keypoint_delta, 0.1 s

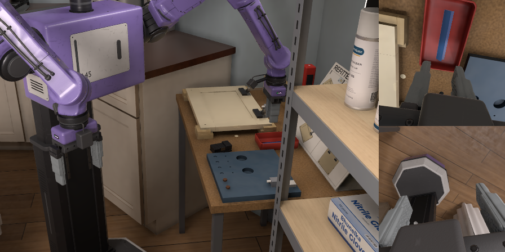R -258 568 916, 0 100 0, -67 0 -74, 94. L 291 655 1414, 0 100 0, 14 0 -99, 33. Base. Camera 1548, 0 44 90, 100 -1 0

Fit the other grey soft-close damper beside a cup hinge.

R500500500500500500500501500 L491501426500500500501500500 B500500500
